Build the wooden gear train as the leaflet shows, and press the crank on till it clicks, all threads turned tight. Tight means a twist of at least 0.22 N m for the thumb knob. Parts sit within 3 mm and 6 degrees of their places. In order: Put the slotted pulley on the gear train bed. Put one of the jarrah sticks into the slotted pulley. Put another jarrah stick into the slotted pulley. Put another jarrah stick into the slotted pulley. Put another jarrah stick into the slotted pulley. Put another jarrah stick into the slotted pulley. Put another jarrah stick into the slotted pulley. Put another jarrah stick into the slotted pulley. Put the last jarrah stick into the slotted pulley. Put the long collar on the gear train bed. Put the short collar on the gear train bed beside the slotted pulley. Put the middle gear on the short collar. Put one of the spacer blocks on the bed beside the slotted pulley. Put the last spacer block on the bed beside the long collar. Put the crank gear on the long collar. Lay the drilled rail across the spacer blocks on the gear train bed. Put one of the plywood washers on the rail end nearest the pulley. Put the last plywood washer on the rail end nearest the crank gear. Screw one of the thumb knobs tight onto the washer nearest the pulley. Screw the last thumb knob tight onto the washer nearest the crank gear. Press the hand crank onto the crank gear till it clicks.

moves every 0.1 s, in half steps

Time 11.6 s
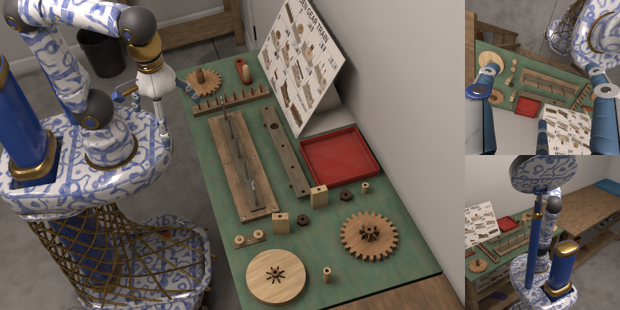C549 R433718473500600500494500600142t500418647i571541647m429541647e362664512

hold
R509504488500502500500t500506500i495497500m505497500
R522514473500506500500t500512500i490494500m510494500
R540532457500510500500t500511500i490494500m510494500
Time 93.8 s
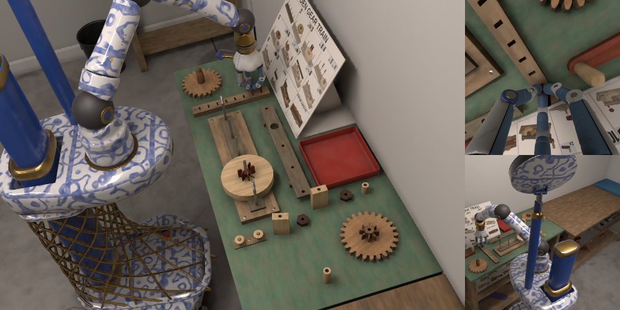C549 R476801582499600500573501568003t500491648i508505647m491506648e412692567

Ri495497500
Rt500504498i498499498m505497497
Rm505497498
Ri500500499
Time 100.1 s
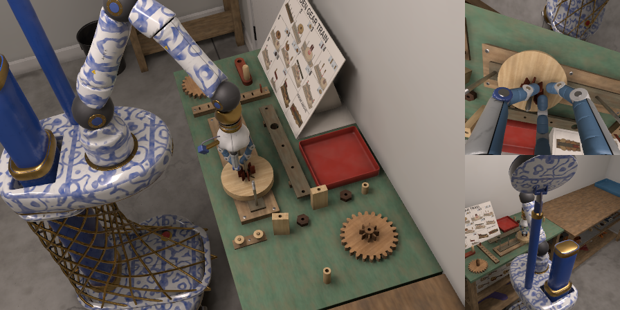C549 R465791494499600500502500600012t500486645i513508647m488507645e414674526

Rt500494503m491503504
Rt500494503
R502502499t500494503m492504504
R494480499500502500500t500494503m492504504
R483452500500504500500t500494503m492504504
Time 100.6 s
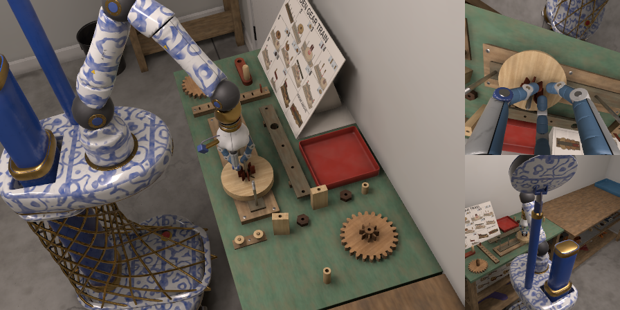C549 R465790494500600500502500600015t500485646i513508647m486508646e412673526

R462438516500508500500t500498501m499501501
R445440536501512502500t500504499m505498499
R466458565501518502500t500505498m507497498
R502478589501524502500
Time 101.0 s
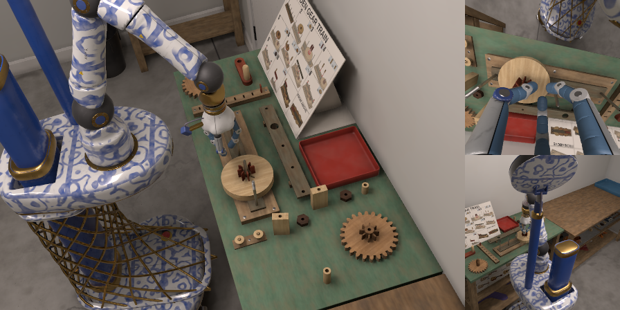C549 R457778501500600500511500599017t500483647i513508647m484509648e396666523

R528488604500526503500e499504536
R535490606501524502500e511510544
R534492605500524500500
R532492603502526499500
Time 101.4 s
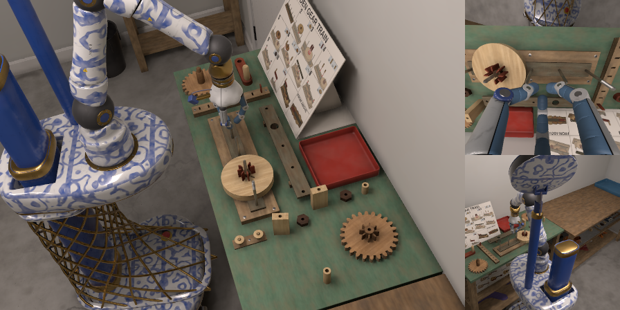C549 R463775523499600499529501596014t500485647i513508647m487508647e397668532

R534492605502526499500
R534490605503524500500
R535492604503524500500
R534492605502524499500e518526557
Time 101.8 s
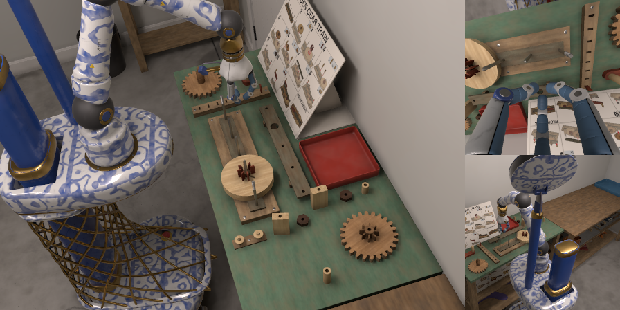C549 R471774545499600500546501589014t500485647i513508647m487508647e400672542

R532492603502524499500e516530561
R532492603502524499500
R534500602502524499500
R534512599502524499500
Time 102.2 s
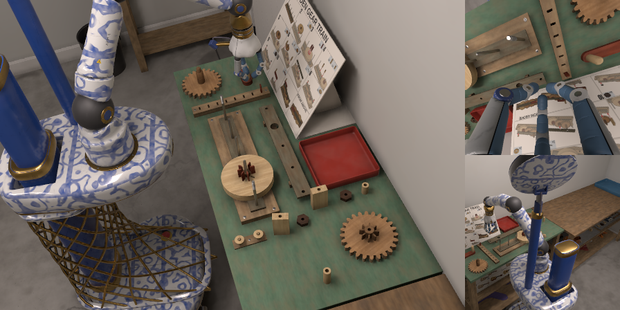C549 R478772566499600499561501579014t500485647i513508647m487508647e404679554

R530538590502522499500
R525562576502518499500
R518574551502512499500
R510576527503508498500
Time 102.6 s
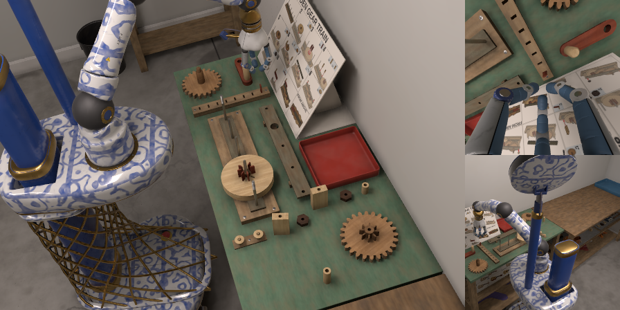C549 R483783582499600499571502570014t500485647i513508647m487508647e411690565

R504568509e515530524
R501560502
R500538500
R500516497
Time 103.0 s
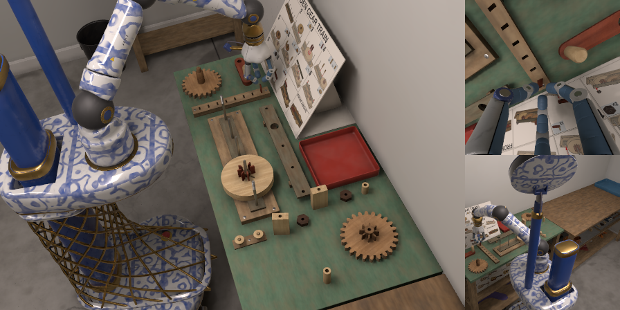C549 R484795584499600500573500569014t500485647i513508647m487508647e414695568

R500502497500500500500
hold
hold
R502508499
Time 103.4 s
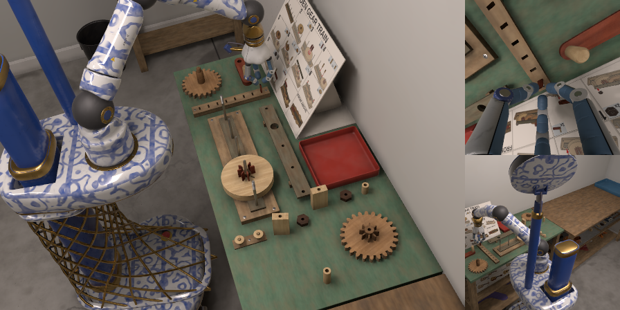C549 R484796584499600500573500569014t500485647i513508647m487508647e414695569

R502518499500502500500
R500522500
R498520501
R497512502
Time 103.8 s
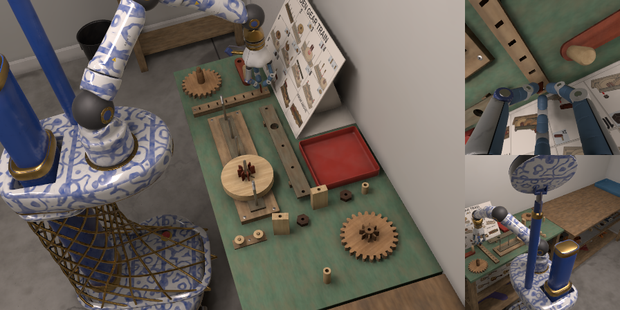C549 R484800584499600500573501568014t500485647i513508647m487508647e415697569

R498506501
hold
Rt500503500i497498500m503498500
Rt500505500i495497500m505497500
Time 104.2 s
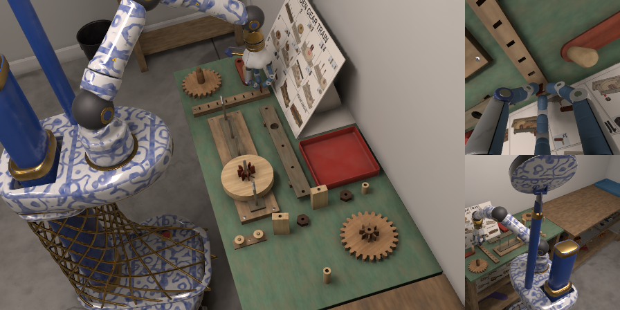C549 R484801584499600500573501568014t500485647i513508647m487508647e415697569

Rt500505500m505497500
Rt500505500i495497500m506497500
Rt500505500i495497500m506497500
Rt500501500m502498499
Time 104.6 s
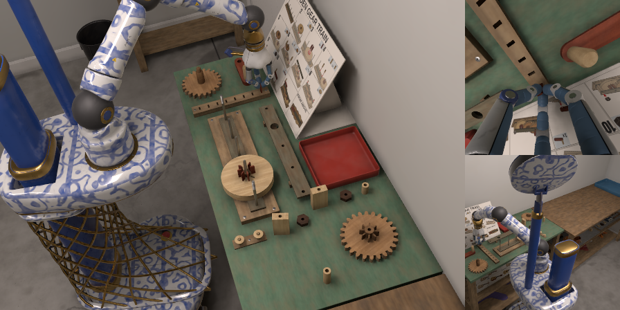C549 R484801584499600500573500568003t500490647i508505647m492505648e415697569

Rt500502499i498498498m504497497
Rt500502498
Ri499500498
Rm503497498
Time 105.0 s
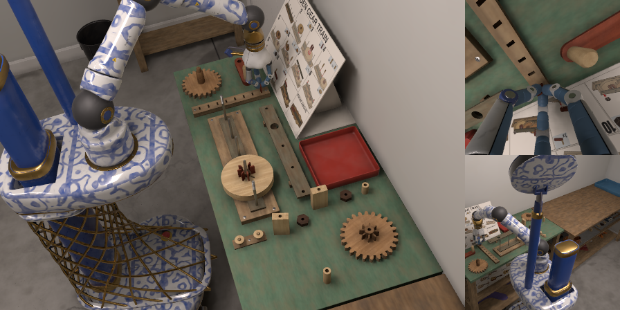C549 R484801584499600500573501568002t500490647i507504647m492505648e415697569

hold
R499494498
R500472493500504500500
R498450481500514500500
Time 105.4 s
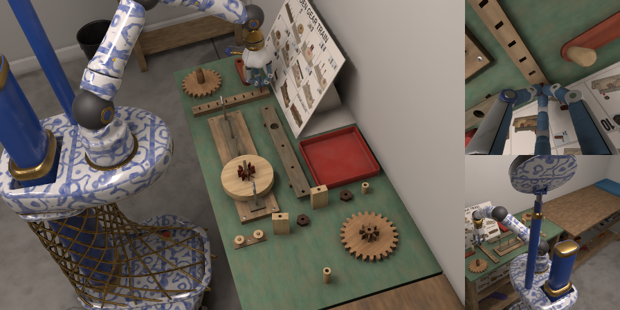C549 R484798584499600500574500567002t500490647i507504646m492505648e415696569

R496450451500534500500
R494458419500556500500
R494464399500570500500e484468475
R492464393500574500500e485472476
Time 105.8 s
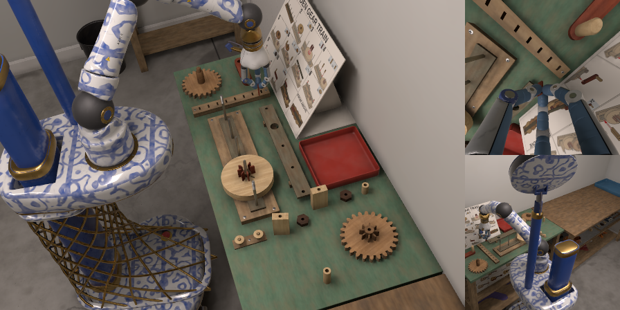C549 R483789569500600501593500537002t500490647i507504646m492505648e411688563

R491464392498576501500e488474477
R492464389498578501500e492476476
R492464389498576501500e495482476
R491464392498576501500e499486478
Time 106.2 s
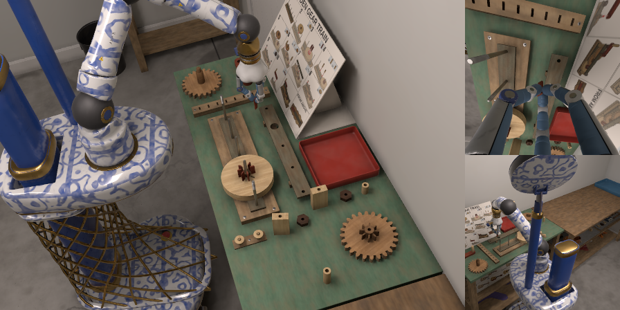C549 R481782546500600501599500483002t500490647i507504646m492505648e409683558

R490464390498576501500e503490480
R492464389498576501500e508492481
R492466389498578501500e513496480
R491466392498576501500e518500481
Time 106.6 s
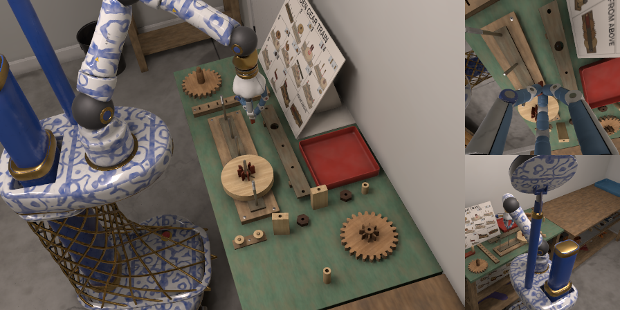C549 R479774523500600501574501433002t500490647i507504646m492505648e410681553

R491464392498576501500e524506482
R493464390500576500500e531510482
R493466390500576500500
R491474394498574501500
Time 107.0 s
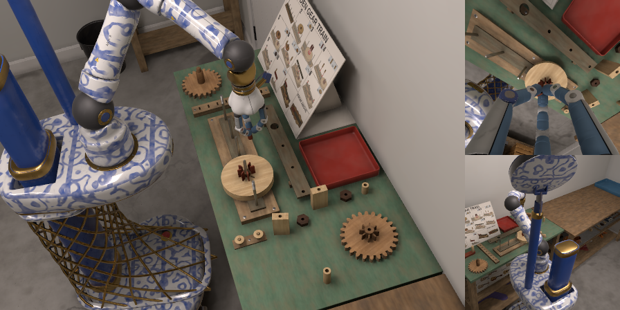C549 R477767500500600502527502404002t500490647i507504646m492505648e416682549

R493502418498556501500
R495534446498538501500
R498554474
R498558491497506500500
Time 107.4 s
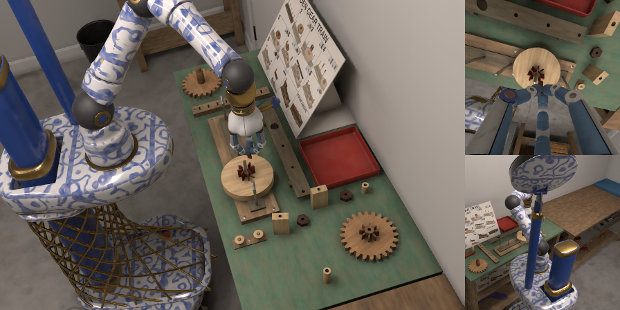C549 R476772488499600501497501400002t500490647i507504646m492505648e424686545

R500560500e523522508
R500560503e523524508
R500556500e521522502
R499550498e517518500
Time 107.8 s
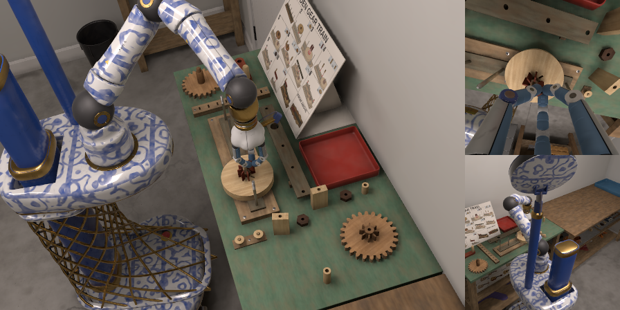C549 R475784488499600501496501400002t500490647i507504646m492505648e429691546

R500530500
hold
hold
hold
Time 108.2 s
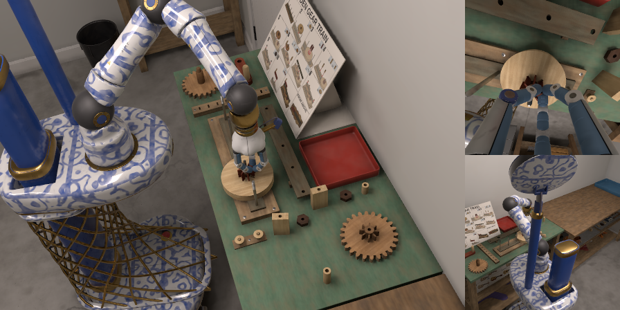C549 R475788488500600500496500400002t500490647i507504646m492505648e430692546

hold
R500500500501504502500
R497502500500508503500
R497506500
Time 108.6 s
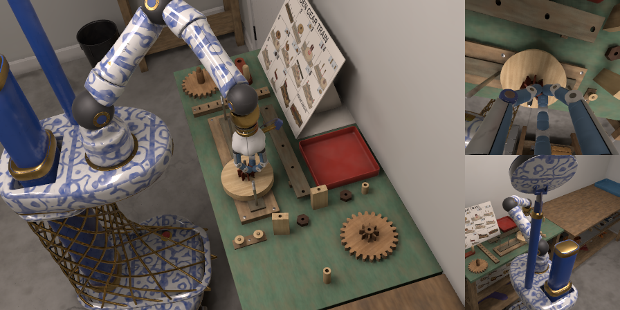C549 R475789487498600500493500400002t500490647i507504646m492505648e430693546

R500508500
R500510500500502500500
R500508500
R500504500
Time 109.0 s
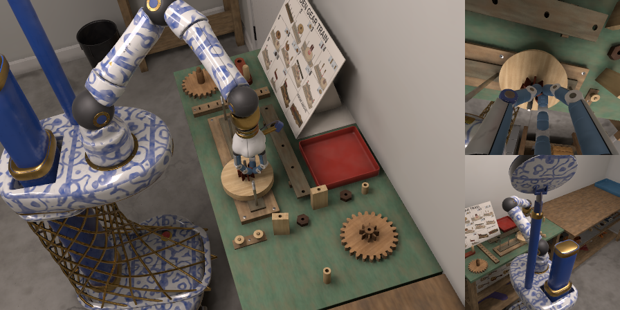C549 R475790488498600500492500400002t500490647i507504646m492505648e431694546

R500502500
hold
hold
R500500500
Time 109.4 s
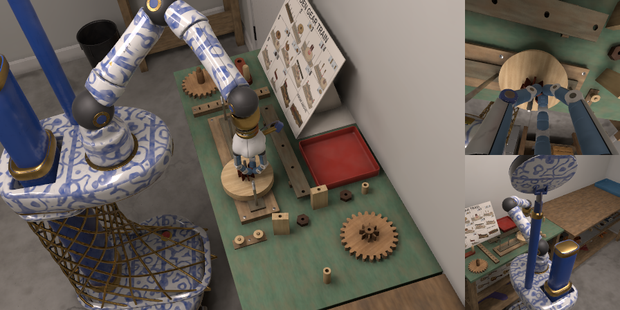C549 R475791488498600500492500400002t500490647i507504646m492505648e431694546

R500502500t500502499i499500500m502497498
Rt500501500m501499500
Rt500499500i501500500m499500500
Rt500498500i501501500m499501500
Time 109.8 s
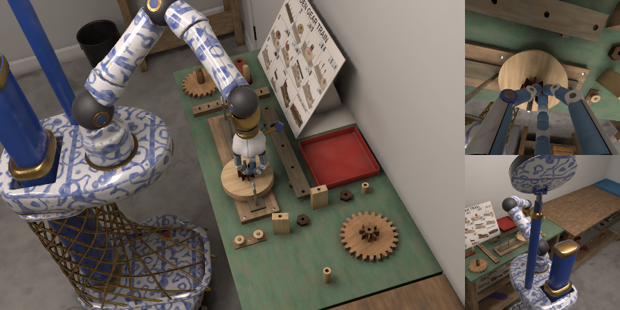C549 R475791488498600500492500400002t500490647i507504647m492506648e431694546

Rt500497500i502501500m498501500
Rt500497500i503502500m497502500
Rt500494500i504503500m493503500
Rt500494501i504502500m493503500
